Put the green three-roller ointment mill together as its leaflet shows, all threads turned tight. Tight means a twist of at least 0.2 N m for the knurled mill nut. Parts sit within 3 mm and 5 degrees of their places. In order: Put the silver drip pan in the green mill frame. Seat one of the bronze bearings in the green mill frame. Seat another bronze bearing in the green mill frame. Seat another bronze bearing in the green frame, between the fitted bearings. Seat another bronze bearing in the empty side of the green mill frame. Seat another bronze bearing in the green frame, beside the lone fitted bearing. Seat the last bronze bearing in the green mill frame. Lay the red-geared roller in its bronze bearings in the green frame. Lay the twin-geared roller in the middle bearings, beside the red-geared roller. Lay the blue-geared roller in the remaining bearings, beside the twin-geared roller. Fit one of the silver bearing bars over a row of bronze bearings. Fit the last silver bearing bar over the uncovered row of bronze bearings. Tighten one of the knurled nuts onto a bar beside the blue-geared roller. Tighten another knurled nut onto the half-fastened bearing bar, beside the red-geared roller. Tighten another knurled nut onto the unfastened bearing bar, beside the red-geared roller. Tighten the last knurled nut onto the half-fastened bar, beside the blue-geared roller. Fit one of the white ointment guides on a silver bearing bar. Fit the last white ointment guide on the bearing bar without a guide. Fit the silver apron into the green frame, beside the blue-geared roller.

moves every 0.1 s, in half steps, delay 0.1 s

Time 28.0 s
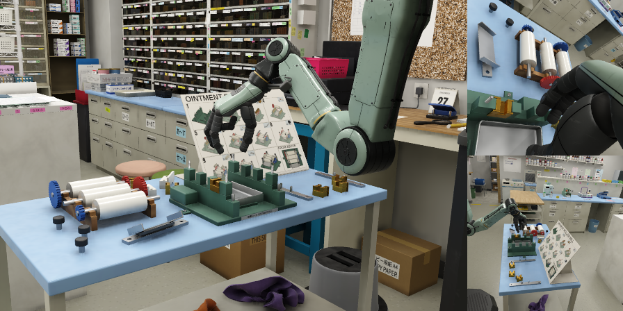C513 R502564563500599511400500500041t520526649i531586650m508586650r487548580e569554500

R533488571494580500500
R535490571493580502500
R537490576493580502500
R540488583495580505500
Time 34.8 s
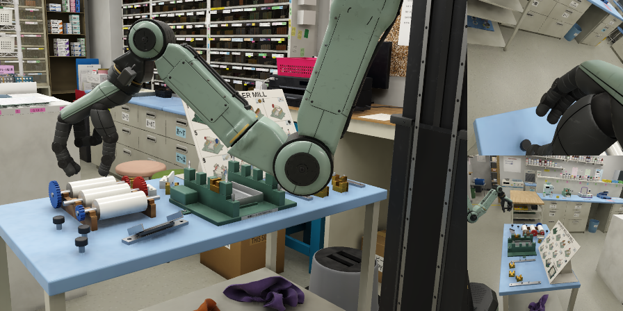C513 R434558479501600500402501519041t520526649i531586650m508586650r487548580e531552461

B511499436
B511499434
B511499434
B512499434
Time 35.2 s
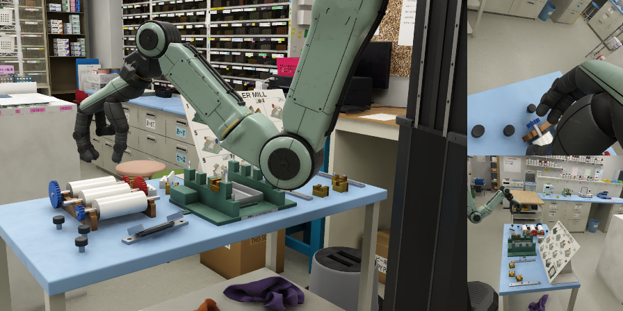C513 R435558506500600500408501539041t520526649i531586650m508586650r487548580e527552469

B512499434
B511499435
B511499436
B511499438
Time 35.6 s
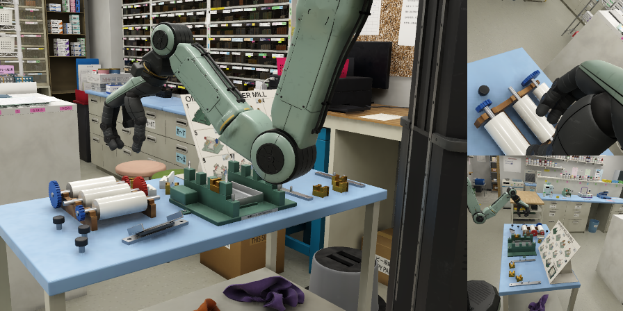C513 R442558533500600499418501557041t520526649i531586650m508586650r487548580e525552478

B510499442
B509499446
B509499449
B508499453
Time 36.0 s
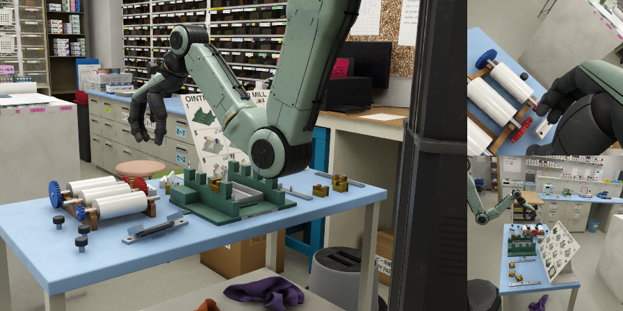C513 R453558554500600499429501570041t520526649i531586650m508586650r487548580e524552485

B507499459
B506499464
R501500498 B505499470
B504499476
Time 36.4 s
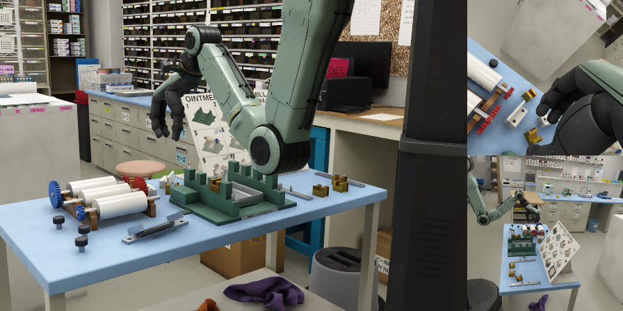C513 R461558567500600499438501578041t520526649i531586650m508586650r487548580e524552490

R499500498 B503499481
B502499488
B501499494
hold
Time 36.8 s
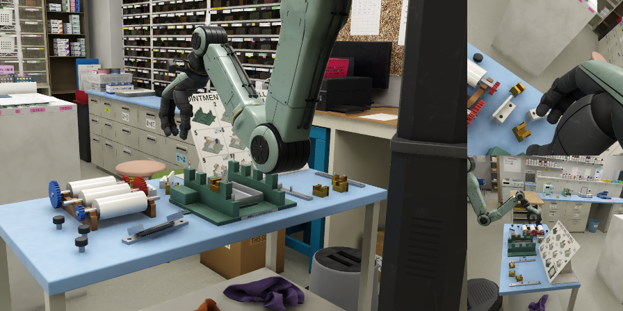C513 R464558570500600499441501581041t520526649i531586650m508586650r487548580e524552492

hold
R477518517502486499500 B500500500
R453536535503470497500
R438542547506452493500
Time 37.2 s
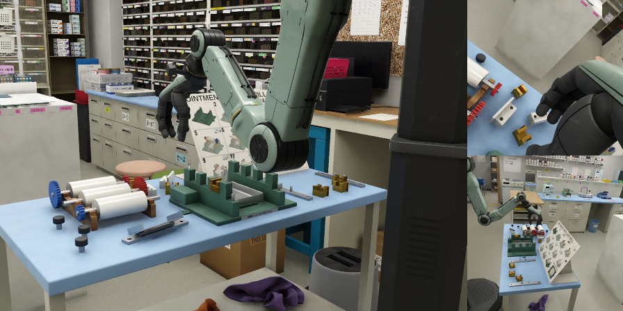C513 R460562574502600500432501573041t520526649i531586650m508586650r487548580e523551495

R430542552510434494500
R433538548511426497500
R440534544511426497500
R445532541513432499500
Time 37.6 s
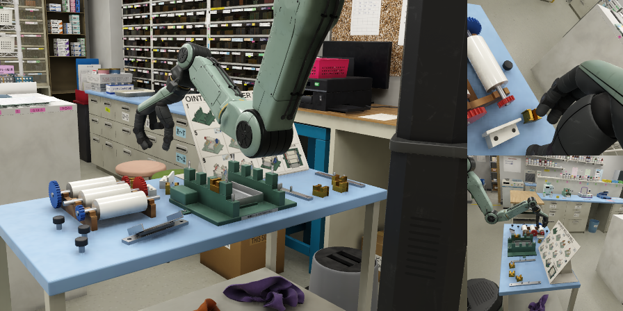C513 R445571585504599509404502528041t520526649i531586650m508586650r487548580e515545508

R450532538512438501500
R453534535510442503500
R461538531510452503500
R468544527508460502500
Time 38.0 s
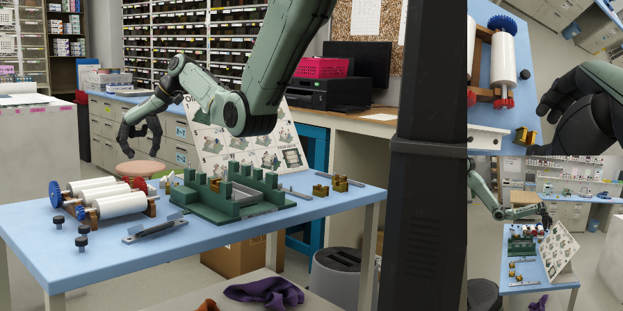C513 R434579593498599517401501486041t520526649i531586650m508586650r487548580e509537520

R471546523507464504500
R481540518505476503500
R493536511
R499522504
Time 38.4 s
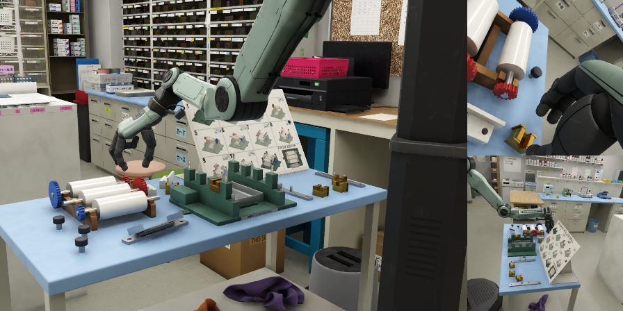C513 R430589597494598519405500468041t520526649i531586650m508586650r487548580e505531527

R500508500
hold
R500500500500498500500
hold
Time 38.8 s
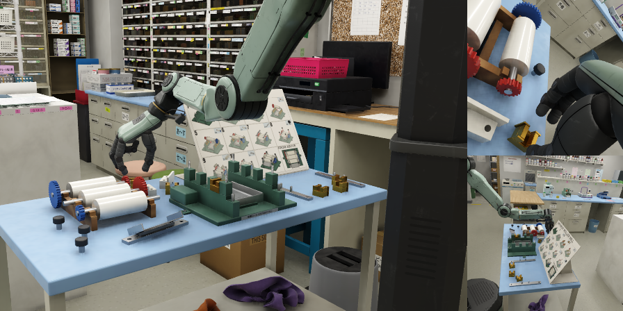C513 R430590597493598520405500467041t520526649i531586650m508586650r487548580e505531527

hold
R498522501
R497544503500502500500
R497550503
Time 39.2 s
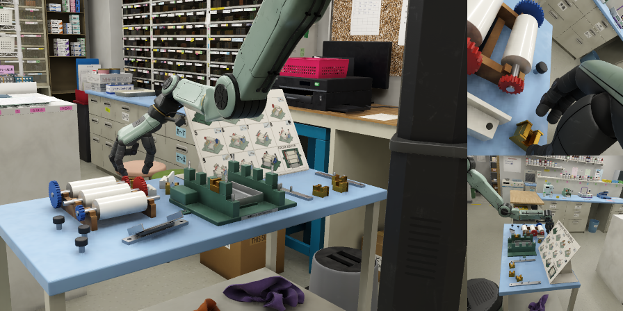C513 R430595597494598519405500468041t520526649i531586650m508586650r487548580e504530528

R497544505
R498526501502500501500
R500506500
hold
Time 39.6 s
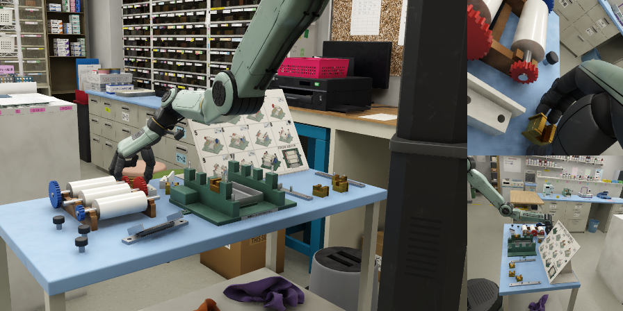C513 R429601598494598520405500468041t520526649i531586650m508586650r487548580e504529529

hold
Rt500501500m500498500
Rt500505500i500496500m500495500
hold
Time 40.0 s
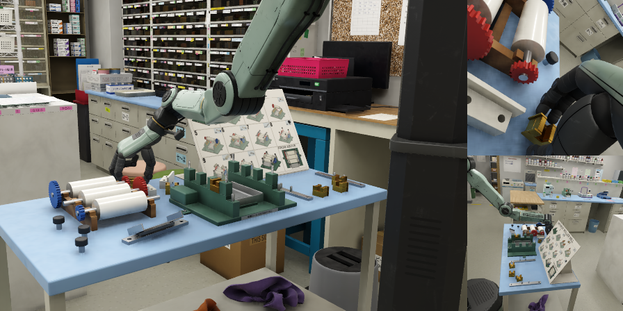C513 R429601598493598520405500468038t520527649i531585650m508585650r487548580e504529529

Rt500504500m500495500
Rt500504500i500496500m500495500
Rm500495500
Rt500504500i500496500m500495500
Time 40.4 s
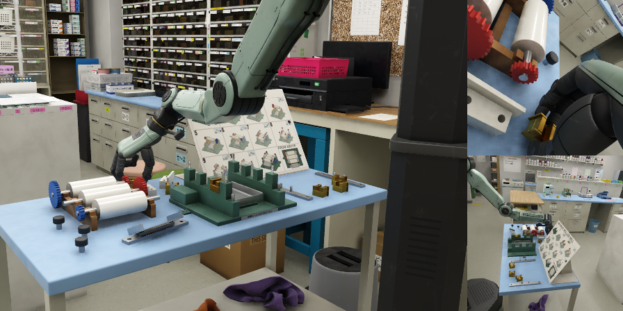C513 R429601598493598520405500468027t520533649i531580650m508578650r487548580e504529529

Rt500504500i500496500m500499500
Rt500499500i500496500m500501500
Rt500501500i500501501m500499500
Rt500506498i499499499m500495498r500500499
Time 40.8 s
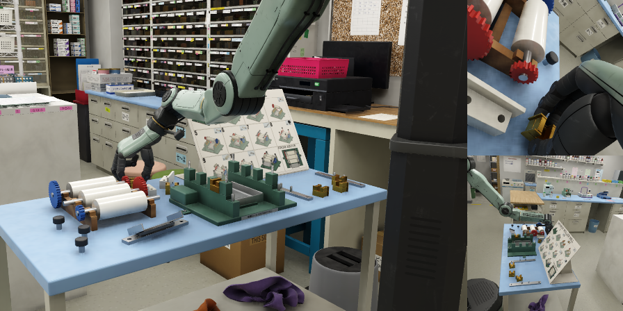C513 R429601598493598520405500468026t520532649i531577650m508578650r487548580e504529529

Rt501513497i499496499m499493498r500500496
Rt501516496i499494498m499492497
Rr500500496
Ri499493498r500500497
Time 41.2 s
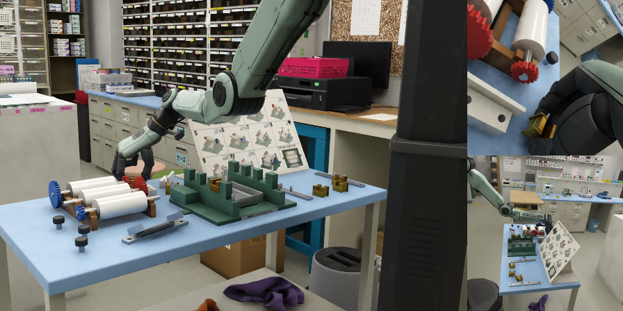C513 R429601598493598520405500468022t520535648i530577650m508576650r487548576e504529529

Rm500492497r500500497
Rr500500497
R500498500r500501497
R500490500e500492500
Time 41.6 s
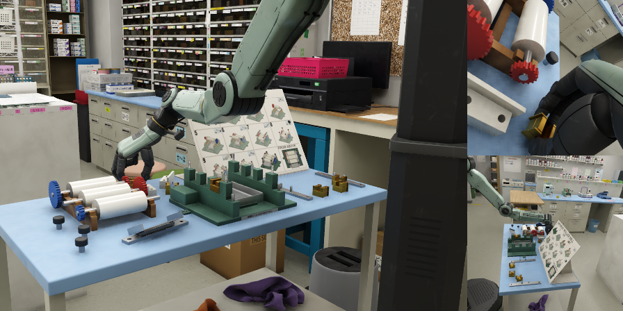C513 R429601598493598520405500468022t520535648i530577650m508576650r487548572e504529529

R500476500r500501497e500476500
R500460500e500464500
R501448498e501462498
R501446498r500501498e501462496
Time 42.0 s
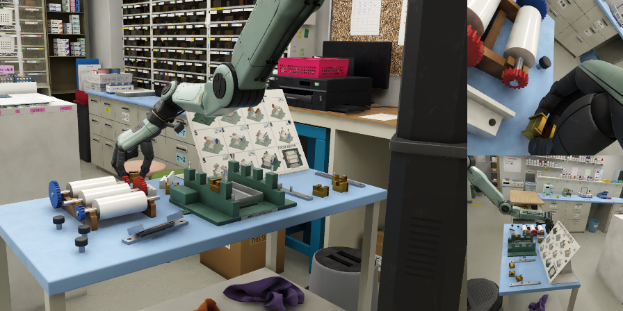C513 R429593598493598520405500468022t520535648i530577650m508576650r487549569e504522528

R500454500e500460500
R500462500e500460500
R500464500r500502499e500462500
R501464498e500462500
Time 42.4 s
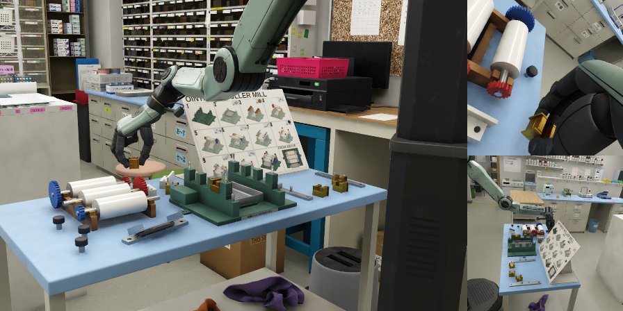C513 R429583598493598520405500468022t520535648i530577650m508576650r487551567e504514528

R501470498e499458502
Re499470502
hold
hold
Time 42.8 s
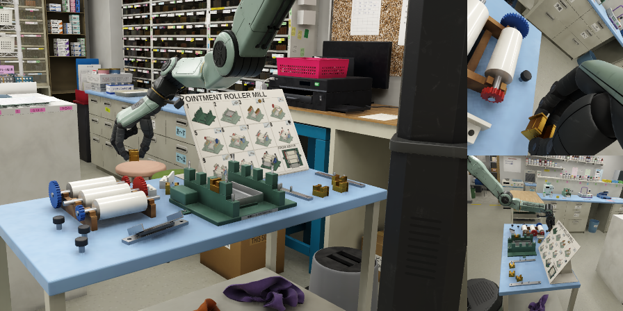C513 R429580598494598520405500468022t520535648i530577650m508576650r487552567e504507529

R499496502
hold
R502494499
R515476490
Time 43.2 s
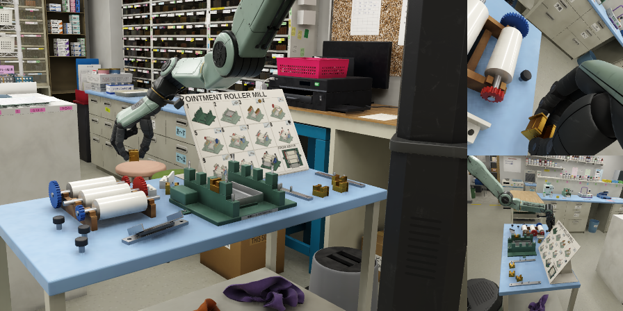C513 R429580598493598520405500468022t520535648i530577650m508576650r487552567e504508529

R530456479500496500500
R546446469500492500500
R556442461500488500500t500514496i500494498
R566444456498486499500
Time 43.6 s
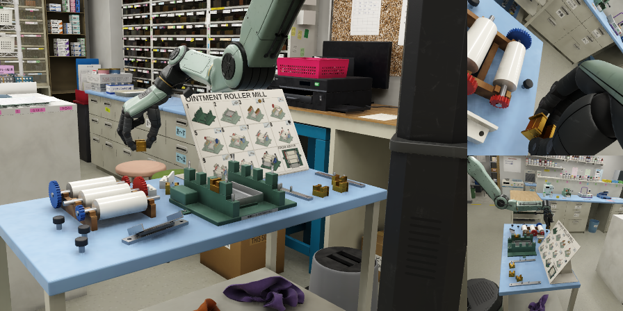C513 R438568592492598520407500463022t520535648i530577650m508576650r487552567e511516521

R579454447498482499500
R591468440498480499500
R596486435499480498500
R599502433499480498500
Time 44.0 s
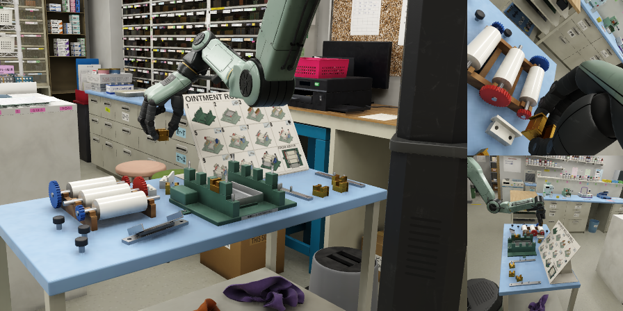C513 R457561579489597519413500450022t520535648i531577649m508576650r487552567e521524511

R596524437497480497500
R581542445496484499500
R556558461498488499500
R533560478499492498500
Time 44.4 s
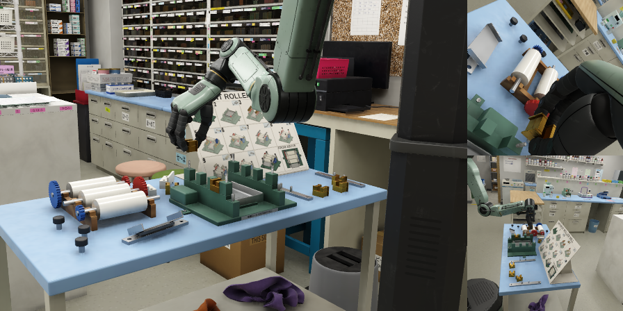C513 R475569567486597518420499440022t520535648i531577649m508576650r487552567e530529499

R515550490
R504534499
R500516500
hold
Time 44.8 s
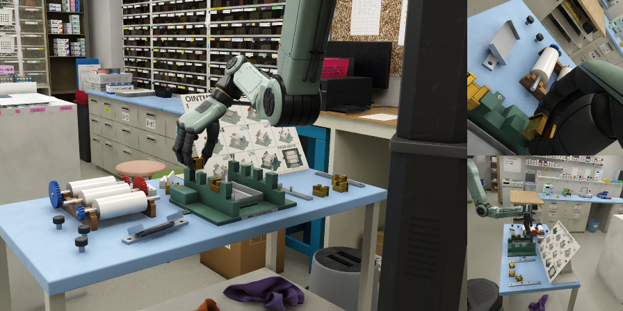C513 R477578566487598517421500439022t520535648i531577649m508576650r487552567e530530498

hold
hold
hold
R500500500500496500500
R500504500501494502500
